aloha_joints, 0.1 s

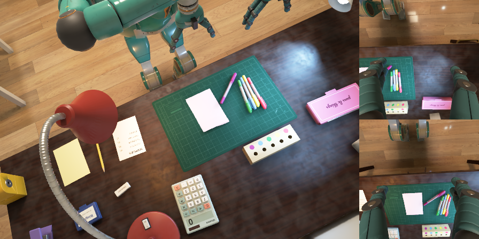R joints 150 38 -81 106 118 -85 9, 367 62 916, 0 0 -100, 0 100 0, 126, tips 0 -75 146, 12 74 147, -12 74 147. L joints 134 104 -77 122 114 -100 -45, 407 325 923, 0 0 -100, 8 100 0, 126, tips 0 75 145, 12 -74 147, -12 -74 147. Torso joints 294. Base. Camera 889 -132 1619, -37 5 -93, 41 90 -11
[2.339, 1.820, -1.343, 2.127, 1.997, -1.750, -0.790, 1.00, 0.000, 0.075, 0.145, 0.012, -0.074, 0.147, -0.012, -0.074, 0.147, 2.611, 0.667, -1.417, 1.850, 2.061, -1.491, 0.157, 1.00, 0.000, -0.075, 0.146, 0.012, 0.074, 0.147, -0.012, 0.074, 0.147, 0.294, 0.000, 0.000, 0.000]

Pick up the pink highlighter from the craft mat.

[2.333, 1.803, -1.345, 2.120, 1.990, -1.742, -0.783, 1.00, 0.000, 0.074, 0.145, 0.012, -0.073, 0.147, -0.012, -0.073, 0.147, 2.597, 0.697, -1.411, 1.869, 2.048, -1.471, 0.152, 1.00, 0.000, -0.074, 0.146, 0.012, 0.073, 0.147, -0.012, 0.073, 0.147, 0.294, 0.000, 0.000, 0.000]
